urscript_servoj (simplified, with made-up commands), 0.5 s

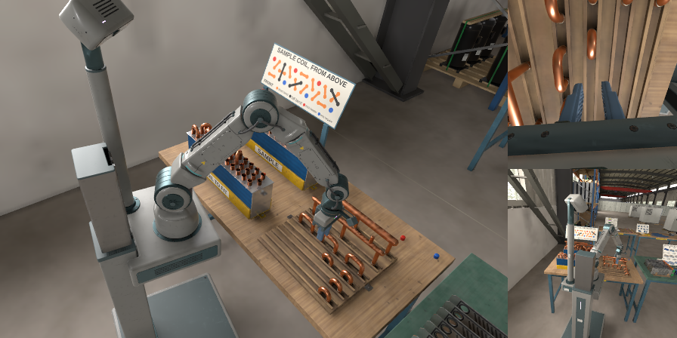R joints 20 36 -10 104 9 41 37, 508 -236 115, -1 0 -100, -95 -31 1, 24. Torso joints 536. Base. Camera -142 -850 1097, 38 67 -64, 89 -45 6
servoj([0.3493, 0.6339, -0.1783, 1.8098, 0.1546, 0.7227, 0.6484])
rq_move(200)
set_torso([0.536])
set_base([0.000, 0.000, 0.0000])

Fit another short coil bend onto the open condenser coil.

servoj([0.4136, 0.8137, -0.1806, 1.7053, 0.2104, 0.6507, 0.6618])
set_base([0.000, 0.000, 0.0001])
